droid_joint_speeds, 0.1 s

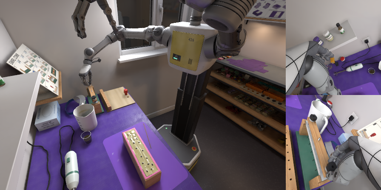R joints 35 85 -59 76 -52 37 126, 598 -528 147, 0 0 -100, 86 50 0, 20, tips 16 32 134, 26 69 136, 7 68 135, -11 46 60. L joints 110 39 -63 89 79 -97 72, 675 -6 606, 0 0 -100, -100 0 0, 104, tips 9 10 133, 25 -112 135, 6 -113 135, -11 -113 131. Torso joints 886. Base. Camera 893 461 687, -54 -61 -58, -74 67 -1

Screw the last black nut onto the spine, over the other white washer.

[0.00, 0.01, -0.01, 0.01, 0.00, -0.01, 0.00, 0.95, 0.000, -0.027, 0.010, 0.004, 0.019, 0.009, -0.001, 0.012, 0.003, 0.000, 0.000, 0.000, 0.00, 0.01, 0.00, 0.01, 0.00, 0.00, 0.00, 0.00, 0.000, 0.000, 0.000, 0.000, 0.000, 0.000, 0.000, 0.000, 0.000, 0.000, 0.000, 0.000, 0.001, 0.000, 0.000, 0.00]
